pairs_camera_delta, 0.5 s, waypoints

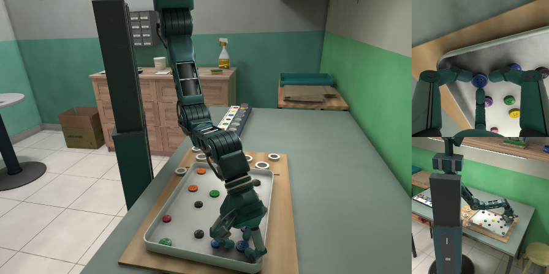R 85 259 621, 4 91 40, -49 -34 80, 34, tips 0 -25 137, 22 13 136, -22 13 136. Base. Camera 509, -4 -91 -41

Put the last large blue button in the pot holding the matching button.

position x=+0 y=-1 z=+0 rotation rx=-0.1 ry=+0.0 rz=+0.0 grip=-9 thumb thumb_x=+0 thumb_y=+4 thumb_z=+0 index index_x=-4 index_y=-2 index_z=+0 middle middle_x=+4 middle_y=-2 middle_z=+0 | base forward=+0 left=+0 turn_left=+0.0
